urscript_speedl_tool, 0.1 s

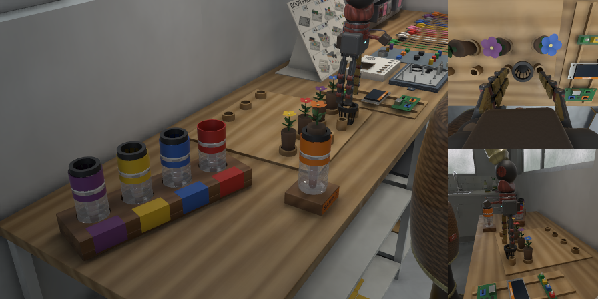R 342 515 1289, 0 100 0, 54 0 84, 76. Base. Camera 614, -1 47 88, 100 3 0

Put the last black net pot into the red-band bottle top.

speedl(in_tool([0.001, 0.005, 0.076, 0.00, 0.00, 0.00]), a=5)
rq_move(109)
set_base([0.000, 0.000, 0.00])
